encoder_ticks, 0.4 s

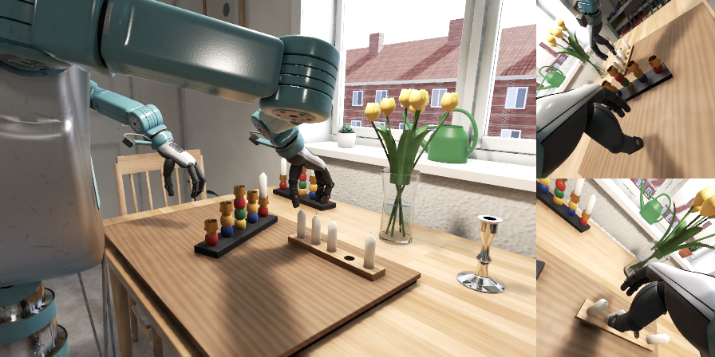R joints 84 31 -95 93 39 -71 85, 582 -140 138, 1 0 -100, 98 -17 1, 52, tips 15 13 125, 24 80 125, 6 80 125. L joints 78 61 -99 127 48 -42 30, 399 159 125, 0 0 -100, -65 76 0, 53, tips 15 -13 124, 23 -80 125, 6 -80 125. Torso joints 302. Base. Camera 19 -706 374, 60 77 -23, 79 -62 0
3003,2396,962,3108,2495,1235,3012,52,15,13,125,24,80,125,6,80,125,2940,2741,919,3495,2592,1574,2393,53,15,-13,124,23,-80,125,6,-80,125,302,0,0,2048

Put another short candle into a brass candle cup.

2993,2445,960,3125,2488,1262,2995,52,15,13,125,24,81,125,6,80,125,2940,2742,919,3495,2593,1574,2393,53,16,-13,124,23,-80,125,6,-81,125,302,0,0,2048
